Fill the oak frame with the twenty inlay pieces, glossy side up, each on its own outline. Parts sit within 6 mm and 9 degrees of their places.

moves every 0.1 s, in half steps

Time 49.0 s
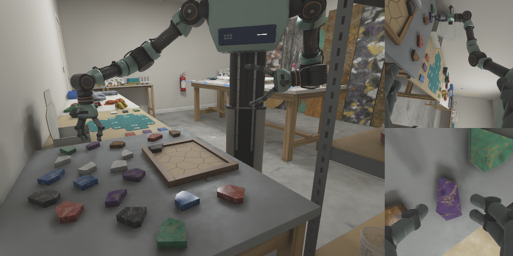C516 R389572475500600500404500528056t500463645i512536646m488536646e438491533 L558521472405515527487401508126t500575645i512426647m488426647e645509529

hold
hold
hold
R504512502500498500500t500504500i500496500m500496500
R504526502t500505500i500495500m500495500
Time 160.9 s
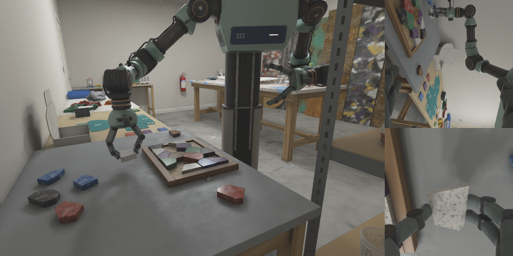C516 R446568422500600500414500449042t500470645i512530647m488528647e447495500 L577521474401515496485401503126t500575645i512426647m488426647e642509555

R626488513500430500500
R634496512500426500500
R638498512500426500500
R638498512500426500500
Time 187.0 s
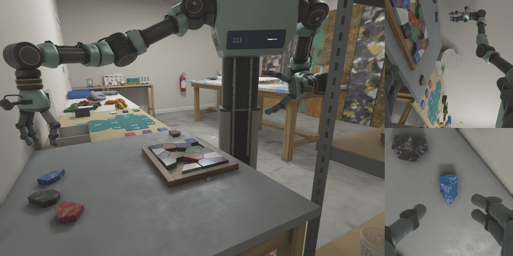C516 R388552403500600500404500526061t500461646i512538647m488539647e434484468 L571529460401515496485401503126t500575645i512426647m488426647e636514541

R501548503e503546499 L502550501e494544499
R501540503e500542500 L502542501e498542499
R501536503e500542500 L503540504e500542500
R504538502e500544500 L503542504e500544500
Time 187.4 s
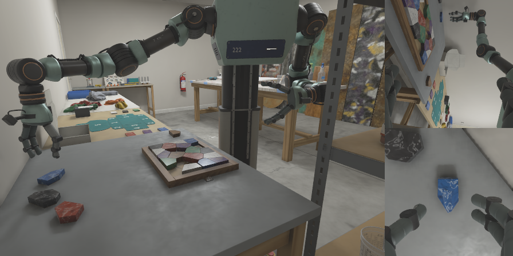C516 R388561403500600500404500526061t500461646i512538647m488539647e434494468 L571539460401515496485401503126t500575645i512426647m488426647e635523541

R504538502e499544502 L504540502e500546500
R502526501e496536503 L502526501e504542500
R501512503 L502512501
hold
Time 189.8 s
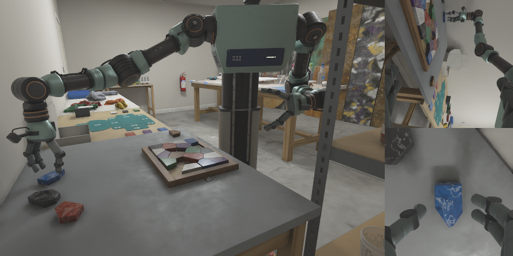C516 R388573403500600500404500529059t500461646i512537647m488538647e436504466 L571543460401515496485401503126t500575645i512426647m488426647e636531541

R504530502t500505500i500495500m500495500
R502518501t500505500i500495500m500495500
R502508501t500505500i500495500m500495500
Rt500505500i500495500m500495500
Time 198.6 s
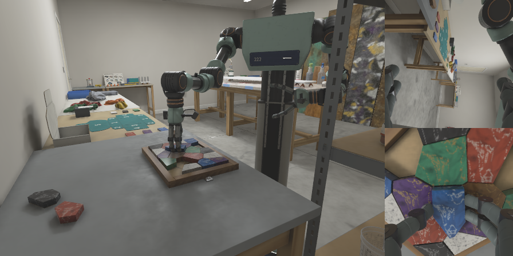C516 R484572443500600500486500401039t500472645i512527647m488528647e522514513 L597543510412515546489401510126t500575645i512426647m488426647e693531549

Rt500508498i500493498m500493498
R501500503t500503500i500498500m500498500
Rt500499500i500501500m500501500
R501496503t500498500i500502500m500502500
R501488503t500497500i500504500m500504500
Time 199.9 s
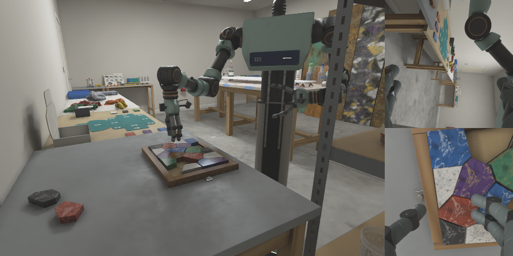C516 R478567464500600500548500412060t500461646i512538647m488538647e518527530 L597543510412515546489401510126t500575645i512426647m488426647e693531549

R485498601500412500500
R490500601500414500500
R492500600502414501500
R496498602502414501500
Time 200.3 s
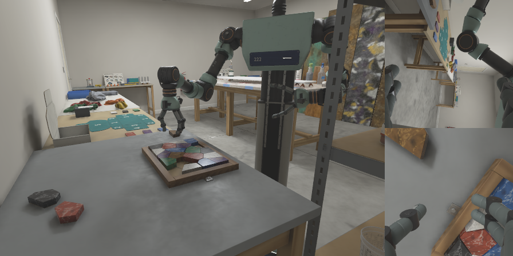C516 R475567485499600499590500456061t500460646i512538647m488538647e512534551 L597543510412515546489401510126t500575645i512426647m488426647e693531549

R501498600503414499500
R505502593501422498500
R508506586501428498500
R510512569500440500500
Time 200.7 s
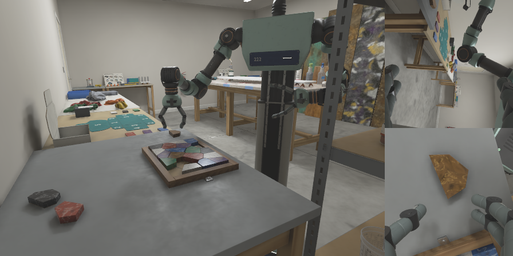C516 R476568504500600500599500513061t500460646i512538647m488538647e506532575 L597543510412515546489401510126t500575645i512426647m488426647e693531549

R508516553500450500500
R505518531500466500500
R504516515501478498500
hold
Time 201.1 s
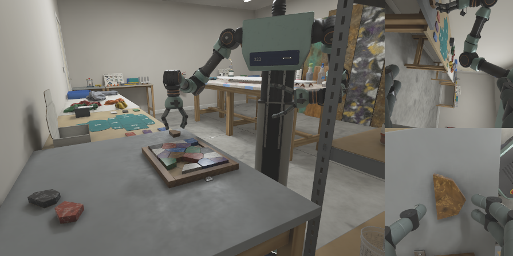C516 R477572512500600500592500539061t500460646i512538647m488538647e504529585 L597543510412515546489401510126t500575645i512426647m488426647e693531549

R502502501500496500500
hold
hold
R502514501t500504500i500496500m500496500
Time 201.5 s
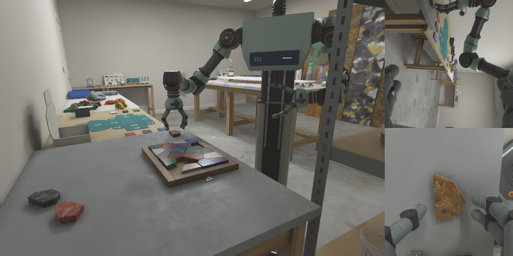C516 R477572512500600500591500541061t500460646i512538647m488538647e504529585 L597543510412515545489401510126t500575645i512426647m488426647e693531549

R502528501t500505500i500495500m500495500
R502530501t500505500i500495500m500495500
R502520501t500505500i500495500m500495500
Rt500506500i500494500m500495500
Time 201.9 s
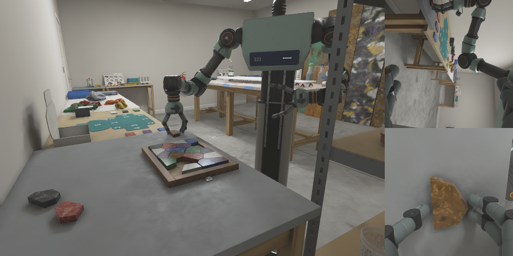C516 R477578512500600500591500541050t500466646i512533647m488533647e506531585 L597543510412515545489401510126t500575645i512426647m488426647e693531549

Rt500506500m500495500
R500498500t500506500i500494500m500494500
Rt500506500i500494500m500494500
Rt500502499i500499499m500499499
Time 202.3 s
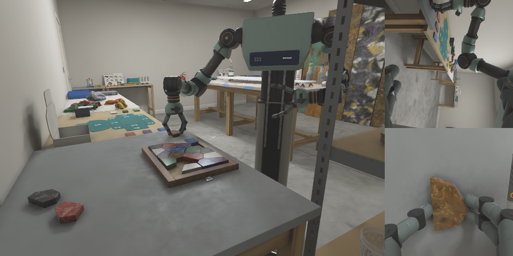C516 R477578512500600500591500541041t500471646i512528647m488529647e507531585 L597543510412515545489401510126t500575645i512426647m488426647e693531549

R502496501t500505498i500497499m500496499
R502486501t500509497i500494498m500493498
R500472500500504500500t500512497i500492498m500491498
R497462492500520500500t500511497
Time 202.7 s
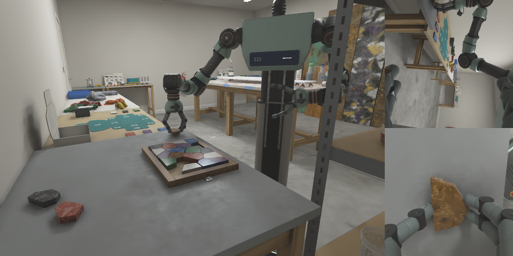C516 R476575512500600500592500539039t500472645i512528647m488529647e505530585 L597543510412515545489401510126t500575645i512426647m488426647e693531549

R495460482500542500500
R488464464500562500500i500492498
R484472446500576500500
R482480430502586501500
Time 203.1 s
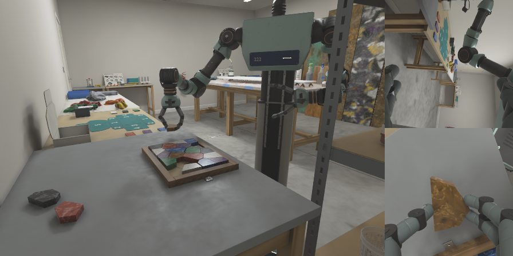C516 R473568503500600500600500494039t500472645i512528646m488529647e505531575 L597543510412515545489401510126t500575645i512426647m488426647e693531549

R486488422502592501500
R490492418500596500500
R498496420499596502500
R509496420499596502500
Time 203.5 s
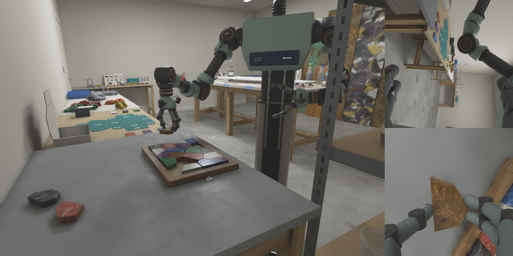C516 R472567486500600500573500432039t500472645i512528646m488529647e509532554 L597543510412515545489401510126t500575645i512426647m488426647e693531549

R519496423499596502500
R529498425500596500500
R539498428500596500500
R550498435499596502500
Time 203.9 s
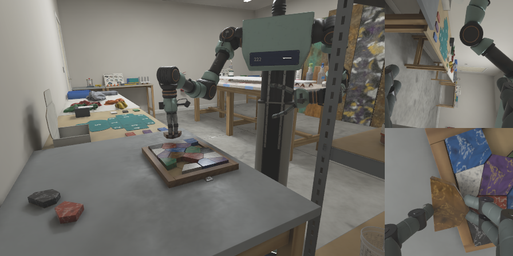C516 R478567470500600500513500401039t500472645i512528646m488529647e516530537 L597543510412515545489401510126t500575645i512426647m488426647e693531549

R557496445499594502500
R565498451499594502500
R570498455500594500500
R570500464500590500500
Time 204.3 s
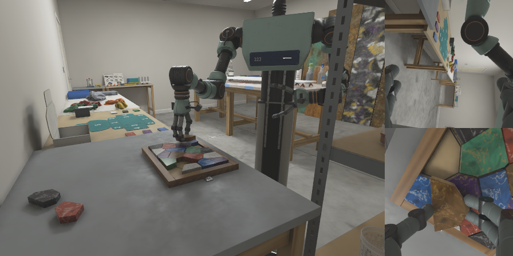C516 R491567460500600500449500414039t500472645i512528646m488529647e526530528 L597543510412515545489401510126t500575645i512426647m488426647e693531549

R564500473500582500500
R555504482500568500500
R544506487500554500500
R530506492498540499500
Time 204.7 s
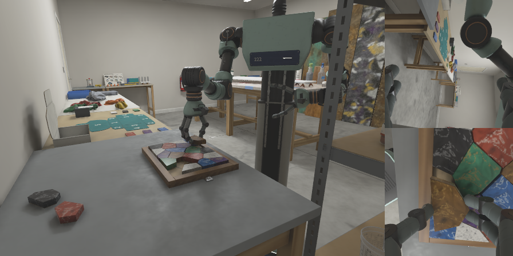C516 R502569456500600500416500446039t500472645i512528646m488529647e535531525 L597543510412515546489401510126t500575645i512426647m488426647e693531549

R518504495498526499500
R507502499500512500500
hold
hold
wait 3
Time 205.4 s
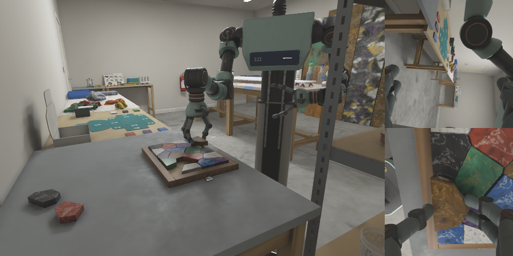C516 R503569455500600500412500453039t500472645i512528646m488529647e537531524 L597543510412515546489401510126t500575645i512426647m488426647e693531549

R498500504
hold
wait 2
R502500501
R502502501
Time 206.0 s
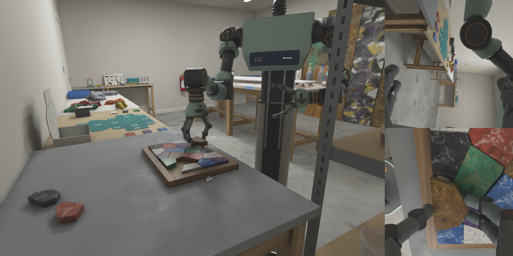C516 R503570455500600500412500453039t500472645i512528646m488529647e537531525 L597543510412515546489401510126t500575645i512426647m488426647e693531549

R502506501
R502508501
R502506501
R499504502
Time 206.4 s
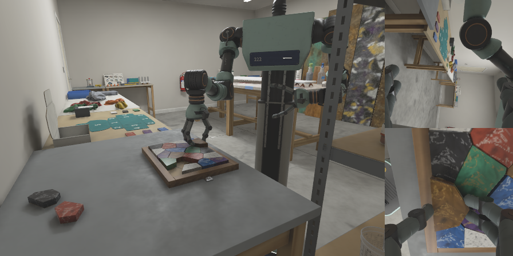C516 R503572455500600500412500452039t500472645i512528646m488529647e537531525 L597543510412515546489401510126t500575645i512426647m488426647e693531549

R497502501
R497500501
R497498501
hold
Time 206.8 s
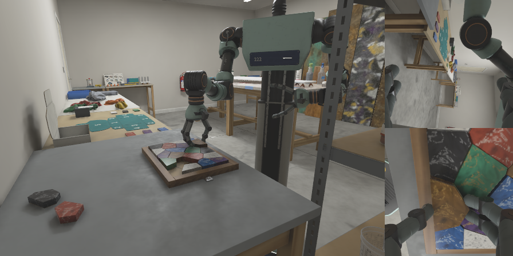C516 R503572455500600500412500452039t500472645i512528646m488529647e537531525 L597543510412515546489401510126t500575645i512426647m488426647e693531549

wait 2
Rt500505499i500496499m500495499
R499500502t500499500i500499500m500499500
Rt500499500i500502500m500502500
R502498501500502500500t500498500i500503500m500503500
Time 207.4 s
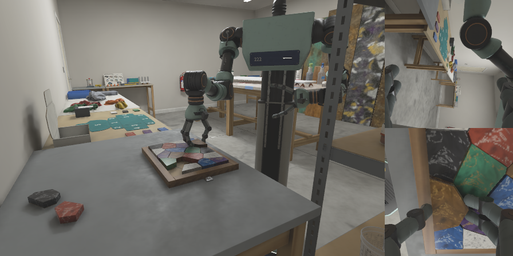C516 R503572455500600500412500452042t500470646i512528646m488529647e537531525 L597543510412515546489401510126t500575645i512426647m488426647e693531549

R502488501t500497500i500505500m500505500
R501476503t500492500i500509500m500509500
R499470502t500484500i500515500m500515500
R501474503t500485500i500514500m500513500
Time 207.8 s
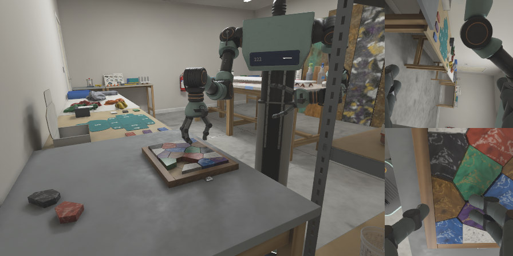C516 R503569455500600500412500453058t500462646i512537647m488538647e537530524 L597543510412515546489401510126t500575645i512426647m488426647e693531549

R501484503t500490500
hold
hold
hold
B501500501
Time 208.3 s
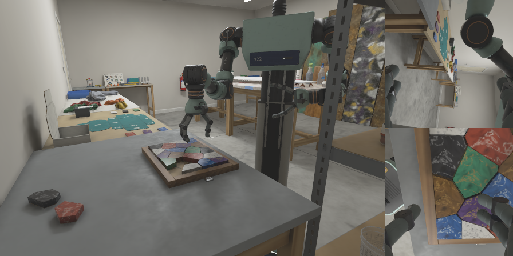C516 R503567455500600500412500453077t500452646i512546647m488546647e536530524 L597543510412515546489401510126t500575645i512426647m488426647e693531549

B505497507
B514492518
B525486532
R495502497 B535480545
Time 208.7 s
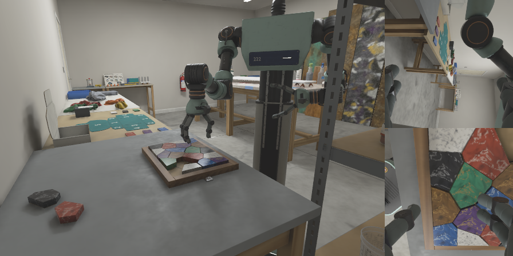C516 R504566447500600500414500449077t500452646i512546647m488546647e533530517 L595543507410514541489401510126t500575645i512426647m488426647e689531549

B544476557
B551473565
B556471571
B561469577
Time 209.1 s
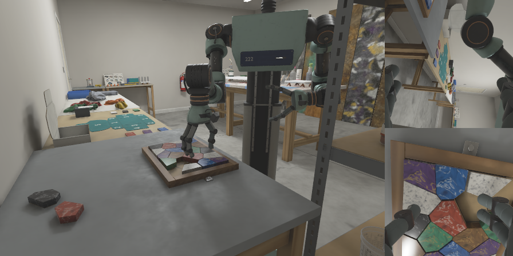C516 R506567415500600500425500434077t500452646i512546647m488546647e523530489 L585543490404515524487401507126t500575645i512426647m488426647e670531550

B561469578
B562469579
B558470574
B553473568
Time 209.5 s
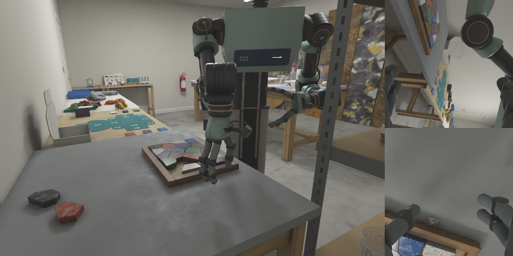C516 R518567377500600501441501419077t500452646i512546647m488546647e519530453 L578544467401515502485401504126t500575645i512426647m488426647e648531545

B546475561
B539479552
B530483540
B521489526
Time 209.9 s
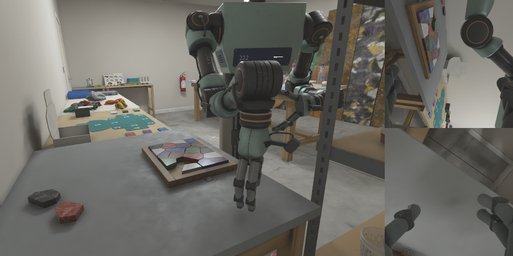C516 R532567353500600501454500411077t500452646i512546647m488546647e520530429 L577543452402515487485401502126t500575645i512426647m488426647e634531540

B509495512
hold
hold
hold
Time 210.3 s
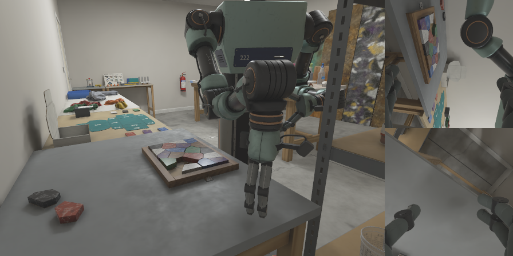C516 R534566351500600500456500410077t500452646i512546647m488546647e521530426 L578543451402515485485401502126t500575645i512426647m488426647e633531539

hold
hold
hold
hold
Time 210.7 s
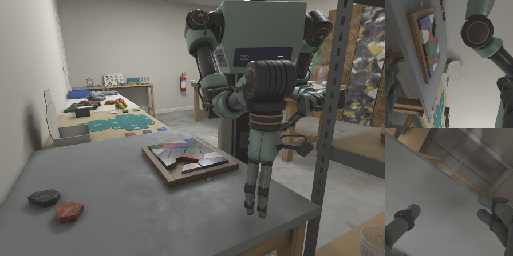C516 R534567350500600500456500410077t500452646i512546647m488546647e521530426 L578544450402515485485401501126t500575645i512426647m488426647e633531538

R500496504
hold
hold
R486498502500508500500
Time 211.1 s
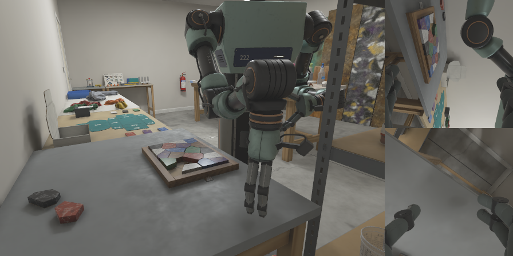C516 R534567351500600500456500410077t500452646i512546647m488546647e521530426 L578543451402515485485401501126t500575645i512426647m488426647e633531539

R470498503500516500500
R448498507500526500500
R432498508500536500500
R409498510500550500500
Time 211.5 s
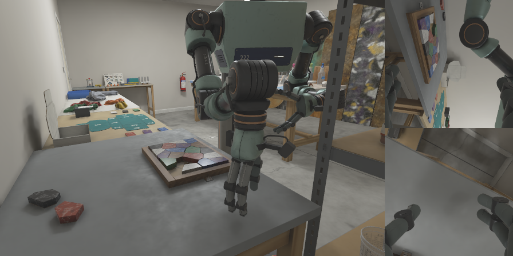C516 R525567351500600500441500419077t500452646i512546647m488546647e514532426 L578543450402515485485401501126t500575645i512426647m488426647e633531539

R391498511500560500500
R377500513500568500500
R372498513500570500500
R366498512500574500500
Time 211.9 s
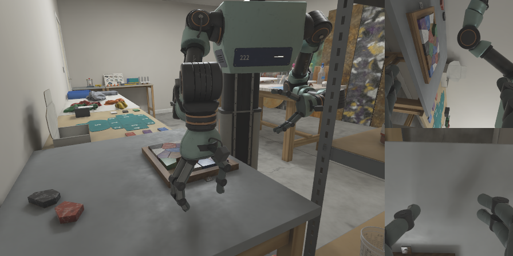C516 R500567353500600500411500455077t500452646i512546647m488546647e493532429 L578543450402515485485401501126t500575645i512426647m488426647e633531539

R369498511500574500500
R370498514500574500500
R372496513499572502500
R371498515499572502500
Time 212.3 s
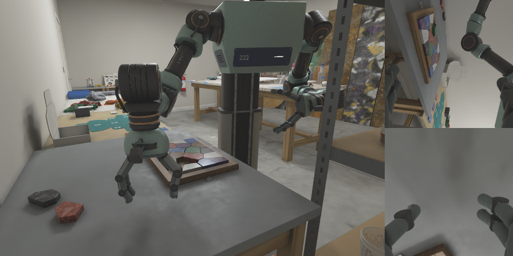C516 R473567355500600500400500506077t500452646i512546647m488546647e471526433 L577543450402515485485401501126t500575645i512426647m488426647e633531538

R368498513500576500500
R370498514500574500500
R371498512499574502500
R379500512499568502500
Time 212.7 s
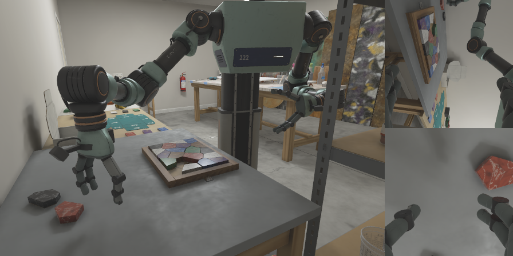C516 R446567358500600500417500556077t500452646i512546647m488546647e456517436 L577543450402515485485401501126t500575645i512426647m488426647e633531538

R389500510499562502500
R412508509499552502500
R432518508499542502500
R462524506500530500500
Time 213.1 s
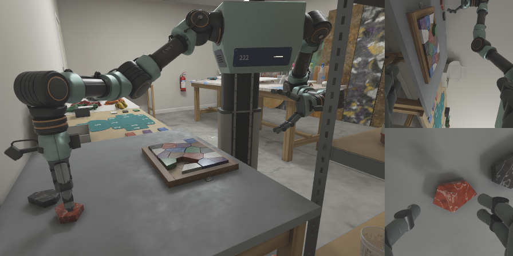C516 R426569359500600500445500583077t500452646i512546647m488546647e451511435 L577543450402515485485401501126t500575645i512426647m488426647e633531538

R483520503499518502500
R496510503499508502500
hold
hold
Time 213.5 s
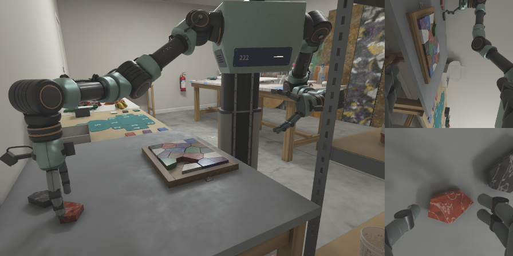C516 R423572360500600500452500588077t500452646i512546647m488546647e452510434 L577543450402515485485401501126t500575645i512426647m488426647e633531538

hold
R501498503
hold
R504498502
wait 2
